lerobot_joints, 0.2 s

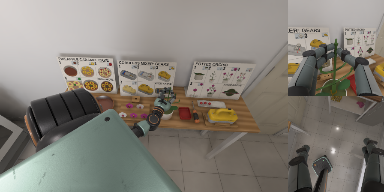R joints 43 92 120 -93 116 -42, 380 -496 640, 35 -30 -89, -45 -89 12, 126, tips 0 -75 146, 12 74 147, -12 74 147. L joints -15 7 101 89 23 9, 550 359 260, 93 37 0, 37 -93 -1, 2, tips 0 9 145, 12 -10 146, -12 -10 146. Torso joints 925. Base. Head 50 50. Camera 101 58 833, 41 50 -77, 77 -64 0
{"right_j1.pos": 43.4, "right_j2.pos": 92.3, "right_j3.pos": 120.3, "right_j4.pos": -93.1, "right_j5.pos": 115.9, "right_j6.pos": -42.3, "right_grip.pos": 100, "right_thumb_x.pos": 0.0, "right_thumb_y.pos": -74.9, "right_thumb_z.pos": 145.6, "right_index_x.pos": 11.5, "right_index_y.pos": 73.7, "right_index_z.pos": 146.7, "right_middle_x.pos": -11.5, "right_middle_y.pos": 73.7, "right_middle_z.pos": 146.7, "left_j1.pos": -14.8, "left_j2.pos": 7.1, "left_j3.pos": 101.3, "left_j4.pos": 88.6, "left_j5.pos": 23.4, "left_j6.pos": 8.7, "left_grip.pos": 2, "left_thumb_x.pos": 0.0, "left_thumb_y.pos": 9.3, "left_thumb_z.pos": 145.3, "left_index_x.pos": 11.5, "left_index_y.pos": -10.2, "left_index_z.pos": 146.2, "left_middle_x.pos": -11.5, "left_middle_y.pos": -10.1, "left_middle_z.pos": 146.2, "t1.pos": 925.3, "forward.pos": 0.0, "left.pos": 0.0, "turn_left.pos": 0.0, "pan.pos": 50.3, "tilt.pos": 49.9}

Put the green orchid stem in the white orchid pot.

{"right_j1.pos": 43.4, "right_j2.pos": 92.3, "right_j3.pos": 120.3, "right_j4.pos": -93.1, "right_j5.pos": 115.9, "right_j6.pos": -42.3, "right_grip.pos": 100, "right_thumb_x.pos": 0.0, "right_thumb_y.pos": -74.9, "right_thumb_z.pos": 145.6, "right_index_x.pos": 11.5, "right_index_y.pos": 73.6, "right_index_z.pos": 146.8, "right_middle_x.pos": -11.5, "right_middle_y.pos": 73.6, "right_middle_z.pos": 146.8, "left_j1.pos": -14.4, "left_j2.pos": 6.8, "left_j3.pos": 99.2, "left_j4.pos": 85.2, "left_j5.pos": 23.3, "left_j6.pos": 12.5, "left_grip.pos": 0, "left_thumb_x.pos": 0.0, "left_thumb_y.pos": 1.2, "left_thumb_z.pos": 141.8, "left_index_x.pos": 11.5, "left_index_y.pos": -3.7, "left_index_z.pos": 143.7, "left_middle_x.pos": -11.5, "left_middle_y.pos": -3.7, "left_middle_z.pos": 143.7, "t1.pos": 925.3, "forward.pos": 0.0, "left.pos": 0.0, "turn_left.pos": 0.0, "pan.pos": 50.1, "tilt.pos": 49.9}
